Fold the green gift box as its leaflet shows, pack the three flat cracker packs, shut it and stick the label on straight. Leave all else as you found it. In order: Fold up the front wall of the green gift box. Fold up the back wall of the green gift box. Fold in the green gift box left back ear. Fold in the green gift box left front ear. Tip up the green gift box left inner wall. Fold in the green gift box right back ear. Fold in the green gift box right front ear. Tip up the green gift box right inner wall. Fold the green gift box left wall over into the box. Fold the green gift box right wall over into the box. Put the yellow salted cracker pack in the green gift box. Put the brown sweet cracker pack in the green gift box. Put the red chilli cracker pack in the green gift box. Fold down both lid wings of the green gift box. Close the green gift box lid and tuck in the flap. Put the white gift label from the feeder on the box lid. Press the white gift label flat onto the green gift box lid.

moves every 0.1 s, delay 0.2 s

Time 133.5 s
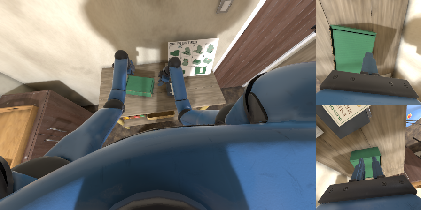C567 R506673369464593505485500401024e543646293 L450673392503597524514476596000e447624298 E484567

L458500491500477499500
L450500489500474499500
L454500489500475500500
L472500493500484501500
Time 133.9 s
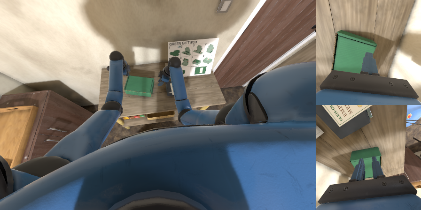C567 R505673369464593505485500401024e543646292 L438673389498597524492476597000e444626296 E484567

hold
hold
hold
L500499500
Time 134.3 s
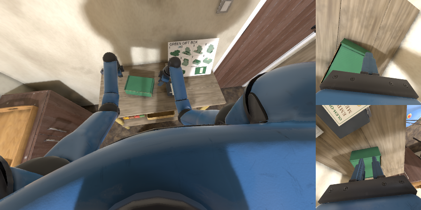C567 R506673369464593505485500401024e543645293 L429674387493597524474476593000e440627294 E484567

hold
L498499499
hold
hold
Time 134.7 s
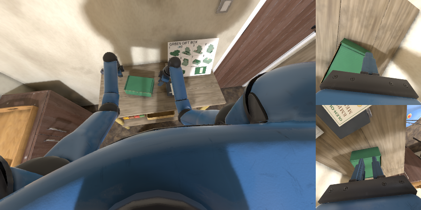C567 R506673369464593505485500401024e543646293 L428673387493597523474476594000e440627295 E484567

hold
B500502497
B498510488
B496521475
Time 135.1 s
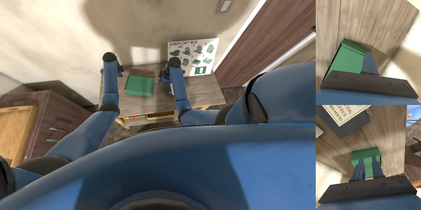C567 R505673369464593505485500401024e543646292 L428673387493597523474476594000e440627294 E484567

L498499498500500499500 B495532463
B495541453
B494547446
B493551441
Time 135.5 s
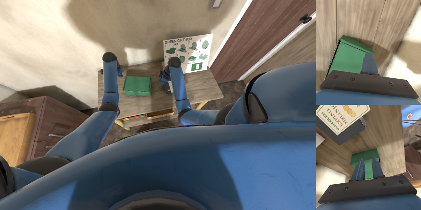C567 R505673369464593505485500401024e543645294 L428673387493597523474476594000e440627294 E484567

B493552439
B494550440
B495546444
L500501501 B495540452
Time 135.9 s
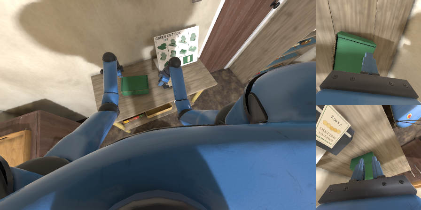C567 R506673369464593505485500401024e545646295 L428673387494597523474476594000e441627295 E484567

B495532462
B496523474
B498512486
hold
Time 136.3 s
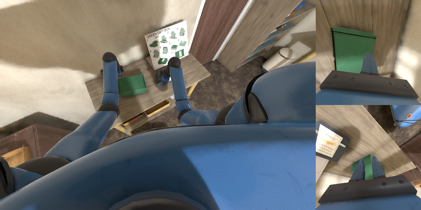C567 R506673369465593505485500401024e545646294 L429673387494597523474476594000e441627295 E484567

hold
hold
hold
hold
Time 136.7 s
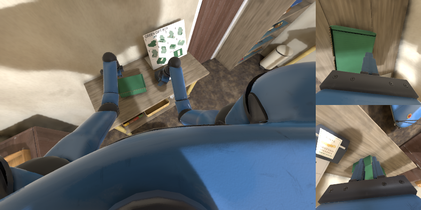C567 R505673369464593505485500401024e543646292 L428673387494597523474476594000e440627294 E484567

hold
hold
hold
hold
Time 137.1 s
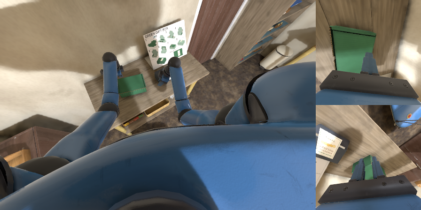C567 R506673369464593505485500401024e544646293 L428673387494597523474476594000e440627295 E484567

hold
hold
R499500501500502500500
R499502503501504500500
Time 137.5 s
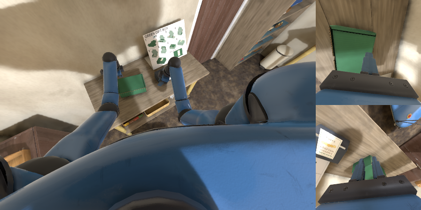C567 R505673369464593505485500401024e543646292 L428673387494597523474476594000e440627294 E484567

R500504505501506501500
R500506506501508501500
R500507508502511501500
R499508511502514502500
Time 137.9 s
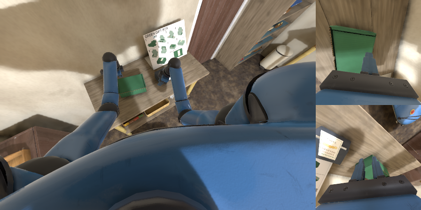C567 R506674371464593509478501402024e543646292 L428673387494597523474476594000e440627295 E484567

R500510512503516502500
R501511513503517502500
R501511515504519504500
R502511517505521505500
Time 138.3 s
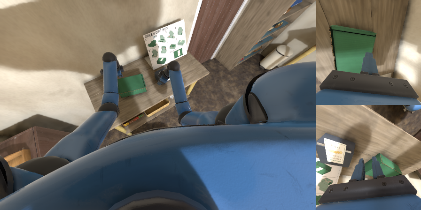C567 R505678375465592520457503410024e544647290 L428673387494597523474476594000e440627295 E484567

R503512517505522505500
R504511517506523506500
R505510517507524508500
R506510517507524510500
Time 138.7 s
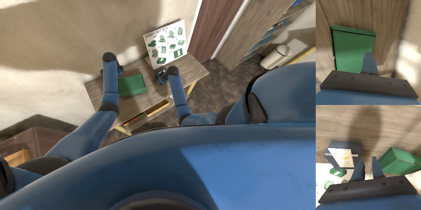C567 R506684383468587537430504429024e544648286 L428673387494597523474476594000e440627295 E484567

R507508517508524511500
R508507515509524513500
R507505513510524515500
R508505512511523517500
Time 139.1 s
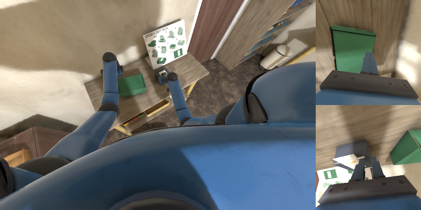C567 R509688391472577557409498459024e545649281 L428673387494597523474476594000e440627295 E484567

R509506513511521518500
R511505511511520519500
R515503511511518520500
R518499509511516520500
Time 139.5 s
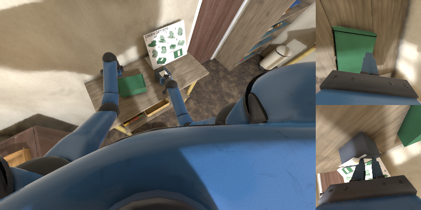C567 R512687397477558578403476489022e547650276 L428673388494597524474475593000e440627297 E484567

R520495506511514520500
R520490503512512521500
R518484500512510521500
R515481497512507520500
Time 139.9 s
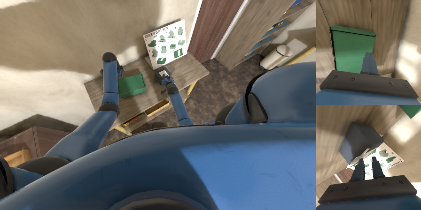C567 R519684397481536591415448503024e549651267 L428674387494597523474476594000e440627294 E484567

R513481496512504519500
R513483496511502518500
R513486496509500517500
R513489497507498516500
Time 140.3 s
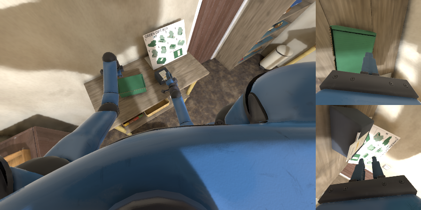C567 R525676397482513598435424498024e550651263 L428673387494597523474476594000e440627295 E484567

R512490496506496515500
R509492495505495514500
R506495494503495512500
R504498493501494511500
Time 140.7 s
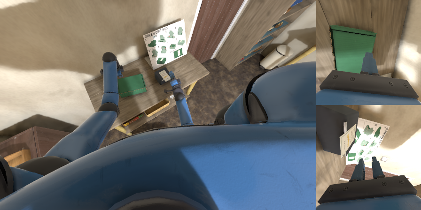C567 R530672394477498597455411488024e550651260 L428673387494597523474476594000e440627294 E484567

R503501493499492511500
R501504492498492510500
R500505492497492510500
R499507491496492509500
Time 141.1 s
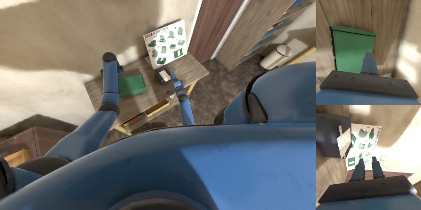C567 R532671391468493594473405483024e550651260 L428673387494597523474476594000e440627295 E484567

R499508491495493508500
R498508491495493507500
R498508492495493506500
R498508493494494506500
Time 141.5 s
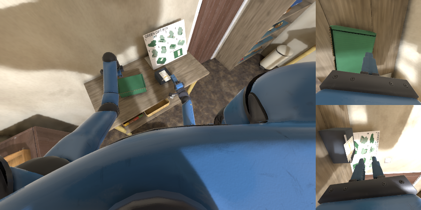C567 R531675387458494591487402487024e550651259 L428673387494597523474476594000e440627295 E484567

R499508493494495505500
R499507493495496504500
R499506495496497503500
R499505496497497502500
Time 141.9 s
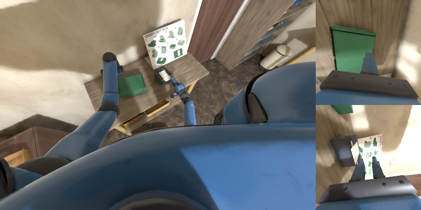C567 R531679384451498587497400495024e550651259 L428673387494597523474476594000e440627294 E484567

R499503497498498502500
R500501498498499501500
hold
hold
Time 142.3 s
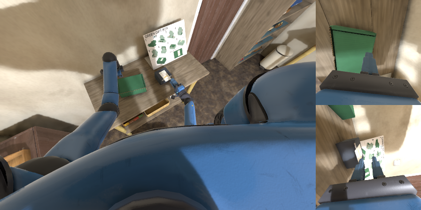C567 R530681382448500585500400500024e550651259 L428673387494597523474476594000e440627295 E484567

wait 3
R500499500
hold
hold
R496514505
R492527511
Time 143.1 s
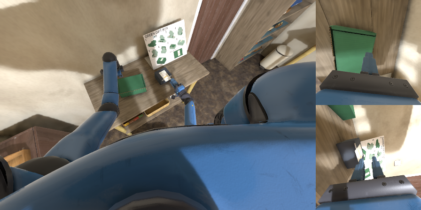C567 R530680382447500585500400500024e550651259 L428673387494597523474476594000e440627295 E484567

R490524515
R490515517
R489507517
R490501515
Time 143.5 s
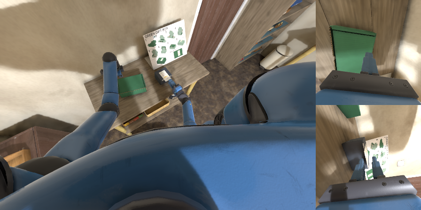C567 R527689388447500585500400500024e551651266 L428673387494597523474476594000e440627294 E484567

R494499509
hold
hold
R500500499500500500476
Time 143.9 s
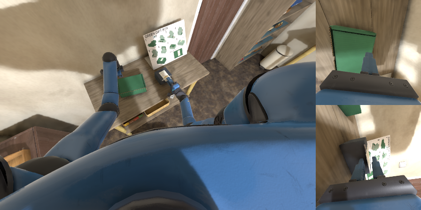C567 R524690393447500585500400500024e551650274 L428673387494597523474476594000e440627294 E484567

hold
hold
hold
hold
hold
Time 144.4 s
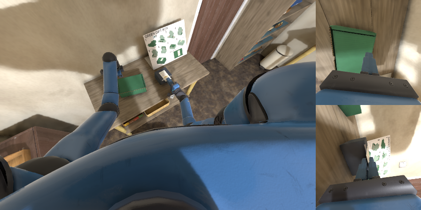C567 R523690393447500585500400500001e551650274 L428673387494597523474476594000e440627294 E484567

R500500499
R503498496
R505494492
R507489488502501501500
R508484487504501502500
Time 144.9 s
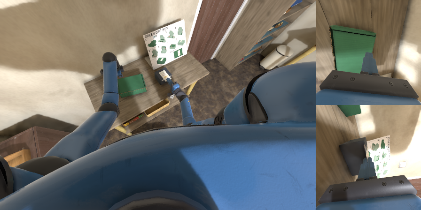C567 R524690392447500585500400500000e551650273 L428674387494597523474476594000e440627294 E484567

R508481488504500503500
R507482489504500503500
R504489494
R501496498
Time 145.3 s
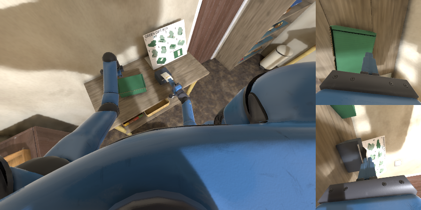C567 R527684387448495585502400496000e550651266 L428673387494597523474476594000e440627295 E484567

hold
hold
R479499497500502500500
R458498494500504500500
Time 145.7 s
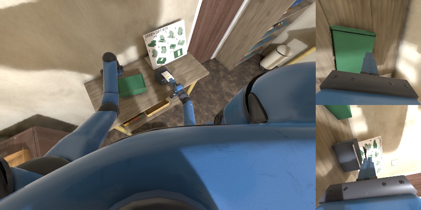C567 R528681385448493585504400494000e550651263 L428673387494597523474476594000e440627294 E484567

R451499492500505500500
R453499492501505500500
R458500492500504500500
R463500494499503500500
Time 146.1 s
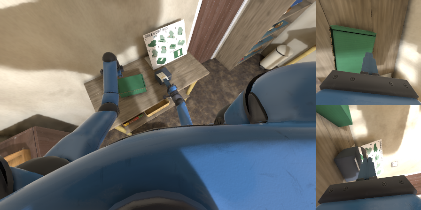C567 R514680384453493588504400494000e550651260 L428673387494597523474476594000e440627295 E484567

R465499494500503500500
R465500494500503500500
R465500495500503500500
R463498495500504500500
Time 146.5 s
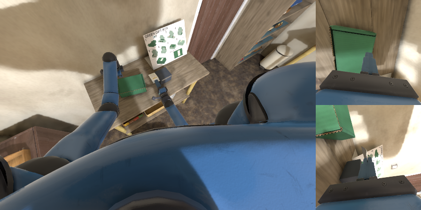C567 R496680381458493590503400493000e551651261 L428673387494597523474476594000e440627295 E484567

R458499493500504499500
R454499492500505499500
R452499492500505500500
R452500493500505500500
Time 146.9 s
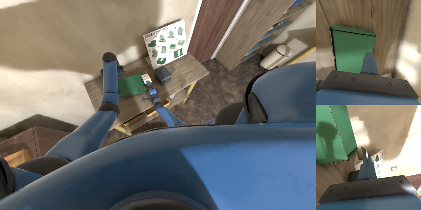C567 R479680378463493593503400493000e546651267 L428673387494597523474476594000e440627295 E484567

R452499493500505500500
R460499493499504500500
R479499496
hold
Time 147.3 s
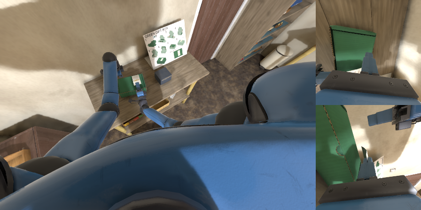C567 R457680375471492595502400493000e531648276 L428673387494597523474476594000e440627294 E484567

hold
hold
hold
hold
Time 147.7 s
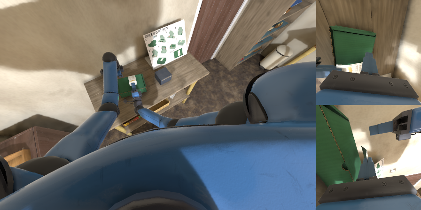C567 R452680374473493596502400493000e527646278 L428673387494597523474476594000e440627295 E484567

R498509503493500498500 L517508507
R497517504486500496500 L534516513
R499516503485500495500 L540518515
R500514500487500496500 L537518514500499500500
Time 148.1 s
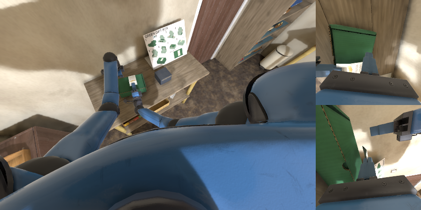C567 R452681375473498596501400498000e527647278 L431675388494597523474476594000e442626296 E484567

R500508499492500498500 L524520509
L511522503
L502522500
R499499499500500500514 L500518500
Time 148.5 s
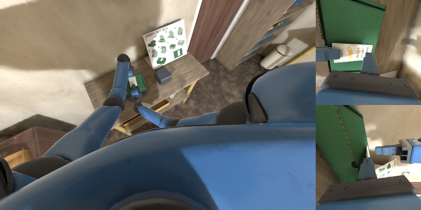C567 R451687375473517595496401516000e528647277 L445684394493597523473476593000e447621300 E484567

L500510500
hold
hold
hold
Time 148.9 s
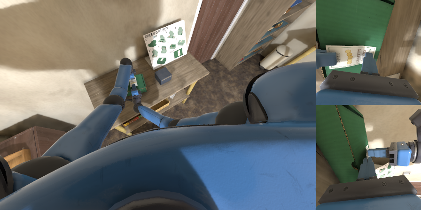C567 R451687376473517595495401517000e528647278 L447690394494597523473476593000e448620302 E484567

hold
R500500500
R503499492
R506497484
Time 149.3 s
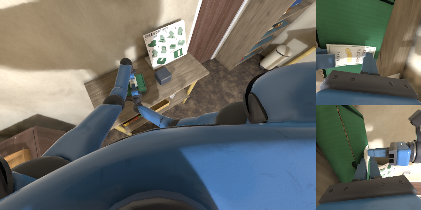C567 R451687375473517595495401516014e528647278 L446690395493597523473476593000e448620303 E484567

R510495480
R514493480 L501503500
R521490480 L501497498
R527487480 L502491494
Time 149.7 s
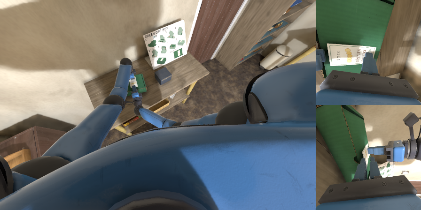C567 R454686369473517595495401517014e533649273 L446690395493597523473476593000e448620303 E484567

R531485480 L505491484
R530485481 L508497474
R518491487 L506508479
R506497496 L502515491
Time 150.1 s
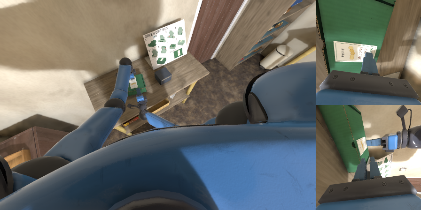C567 R465680359473518595495402517014e548651263 L448688390494597523473476593000e449625297 E484567

R500500501 L499511499
L499504500
L499497498
L501490494
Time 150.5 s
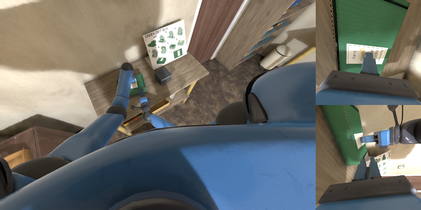C567 R470678357473517595495401516014e553651262 L449691386494597524473476593000e449629293 E484567

L504490484
L507496474
L506507479
L503514492
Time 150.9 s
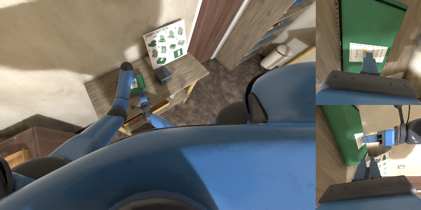C567 R470678356473517595495402517014e553651260 L450688382494597523473476593000e449632288 E484567

L501512499
hold
hold
hold
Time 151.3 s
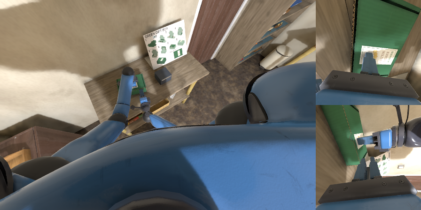C567 R470678356473517595495401516014e553651261 L451691377494597523473476593000e450636284 E484567

hold
R500501502
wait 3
R511493498500500500540 L499488500
R521486496500500500540 L496472498500500500540
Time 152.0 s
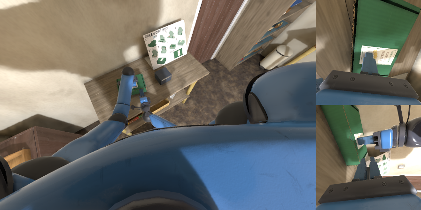C567 R470678357473517595495401516014e553651261 L451691377493597523473476593000e450636284 E484567

R525483494500500500540 L486468491500500500540
R526482492500500500540 L475474480500500500540
R525483492500500500540 L464480473500500500540
R522484494501500500540 L457484469500500500540
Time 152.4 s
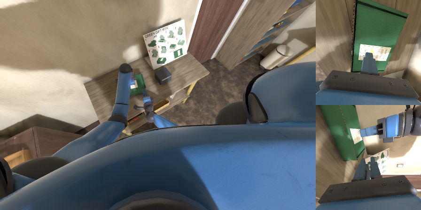C567 R477673354473517595495402517022e559650256 L449682374494597523473476593000e449637281 E484567

R514490497501500500540 L455485468500500500540
R504497499500500500528 L456486469499500500540
L456486469499500500540
R500500501 L459486471500500500535
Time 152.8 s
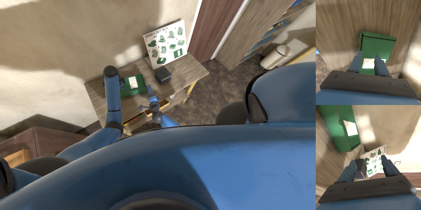C567 R486667352473517595495401516080e567649250 L431674362494597524473475593045e442642273 E484567

L474492482
L491498494
hold
hold
